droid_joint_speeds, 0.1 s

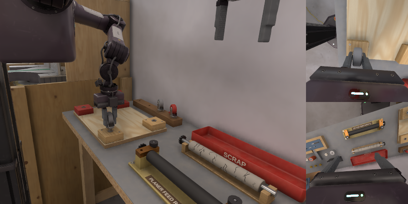R joints -13 136 17 105 -75 42 124, 436 -375 1294, 0 0 -100, 0 100 0, 110. L joints 79 23 -116 123 -69 -25 108, 259 67 949, 0 0 -100, 98 18 0, 27. Torso joints 891. Base. Camera 77 -716 1285, 41 86 -30, 91 -42 3

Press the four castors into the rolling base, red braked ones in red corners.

[0.00, 0.00, 0.00, 0.00, 0.00, 0.00, 0.00, 0.00, -0.06, -0.02, -0.04, -0.07, 0.06, -0.06, -0.06, 1.00, 0.000, 0.000, 0.000, 0.00]
